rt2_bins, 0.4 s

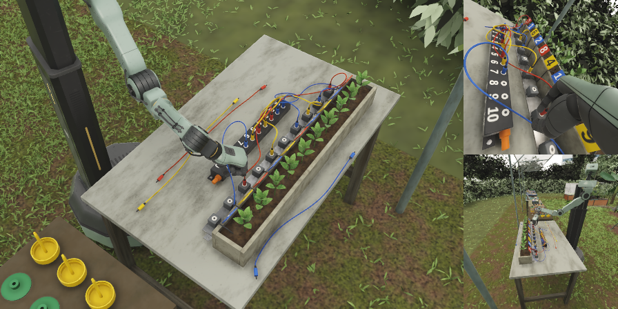R 215 -680 892, 0 0 -100, 93 -37 0, 7, tips 19 38 149, 21 75 150, 7 53 90, -13 48 80. Base. Camera -380 -1541 2270, 36 52 -77, 83 -56 0

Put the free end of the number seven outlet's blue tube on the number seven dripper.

0 128 128 112 128 128 128 239 128 128 128 128 128 128 128 128 128 128 128 128 128 128 128
